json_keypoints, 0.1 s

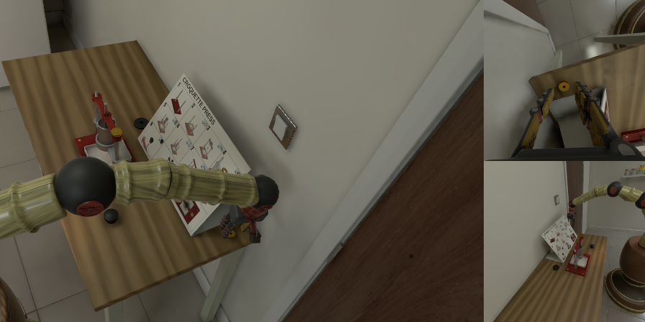R 775 -196 852, 9 19 -98, -91 41 0, 47. Base. Camera 203 -582 1944, 52 40 -75, 77 -61 20
{"arm": {"points": [764.7, -218.7, 969.0, 805.8, -209.2, 851.7, 744.2, -181.8, 851.7]}, "base": [0.0, 0.0, 0.000]}

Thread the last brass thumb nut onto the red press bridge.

{"arm": {"points": [767.2, -216.8, 956.1, 808.9, -207.7, 839.0, 747.4, -180.1, 838.6]}}
